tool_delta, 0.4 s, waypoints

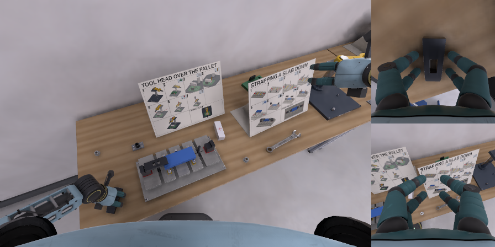R 389 319 377, -7 64 76, 100 0 9, 24, tips 19 -20 131, 19 20 131, -19 20 131, -19 -20 131. L -309 772 106, 1 100 0, 99 -1 -15, 51, tips 19 34 131, 19 -34 131, -19 -34 131, -19 34 131. Base. Head 0 57. Camera 1588, 0 84 54, 100 0 0

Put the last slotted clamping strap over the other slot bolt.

R500500500500500500499i500500500m500500500r500499500 L500500500500500500487t500493500i500507500m500507500r500494500 B500500500
